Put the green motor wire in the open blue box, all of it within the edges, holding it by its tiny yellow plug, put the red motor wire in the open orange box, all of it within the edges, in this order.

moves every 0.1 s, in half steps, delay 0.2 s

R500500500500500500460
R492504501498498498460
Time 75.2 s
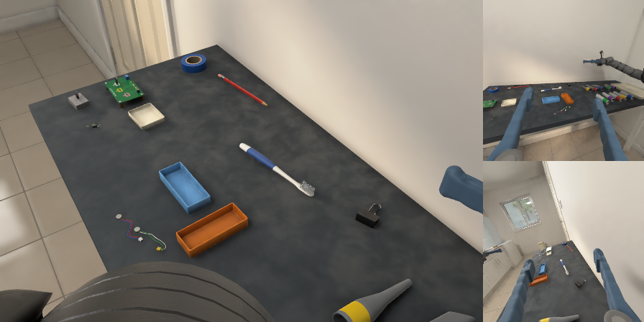C542 R564584341454507589589513544124e546602218 L398593364598507519519508402124e295590277

R479512504496494496460
R455524509493490489460
R430538515488484483460
R405552520484478476460
R389562525481472472460
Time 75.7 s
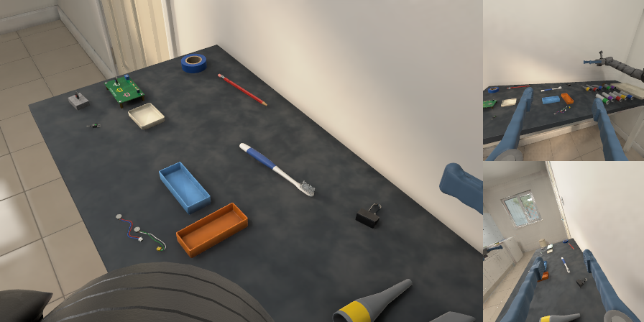C542 R559587342451512586587511548084e547601217 L398593364598507519519508402124e295590277

R377570528479468468460
R371572527477468467460
R369574527477468466462
R369574525477468467500
R371572525477466466500
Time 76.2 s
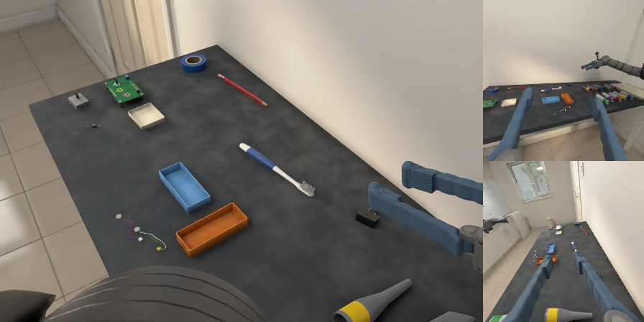C542 R536600347440533573578502563041e555594220 L398593364598507519518508402124e295590277

R371572525477466466500
R371572525477466466500
R371572525477468467500
R379568524479470468500
R389562521481472472500
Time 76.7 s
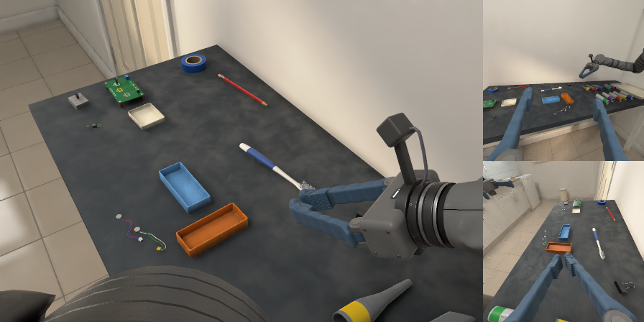C542 R511614353436557552561497579005e569584237 L398593364598507519518508402124e295590277

R401556520483476474500
R416550515484478476500e531432648
R432544515486482478500e507474623
R442538514488484481500e484528597
R442536514488486483500e463572583
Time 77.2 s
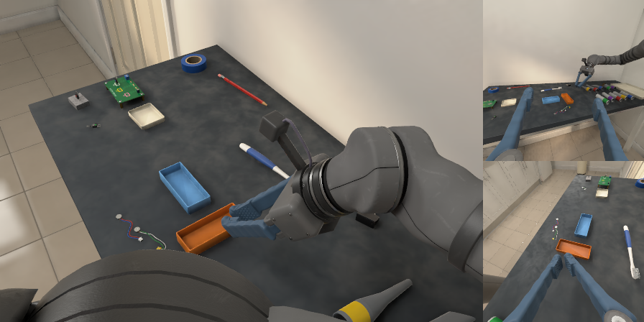C542 R491625356440573534546497589005e578571266 L398593364598507519518508402124e295590277

R434536515488484483500e451586585
R430536515488482481500e444582593
R438530514492484483500
R453524511493488487500
R469514507495492491500
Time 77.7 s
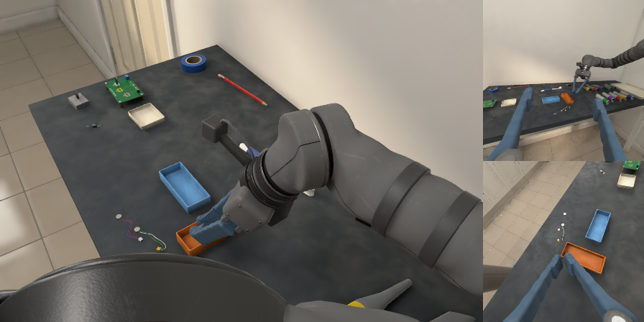C542 R479632359446581522537499593005e570585282 L398593364598507519519508402124e295590277

hold
R492504501
hold
hold
hold
